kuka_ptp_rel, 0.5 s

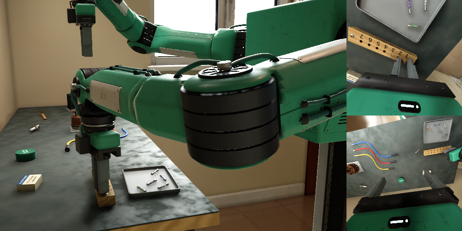R joints 98 49 -69 99 100 -115 53, 564 -289 1108, 0 0 -100, 0 100 0, 110. L joints 80 18 -87 94 80 -91 91, 567 0 836, 0 0 -100, -26 96 0, 18. Torso joints 553. Camera 625 683 1117, -30 -93 -20, -95 30 -1

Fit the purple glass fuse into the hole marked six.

R: PTP_REL {A1 0.02, A2 -0.04, A3 0.00, A4 0.03, A5 0.02, A6 -0.01, A7 0.06}
L: PTP_REL {A1 0.77, A2 0.29, A3 1.55, A4 0.44, A5 1.89, A6 -1.22, A7 0.44}
L: GRIP(18.2)
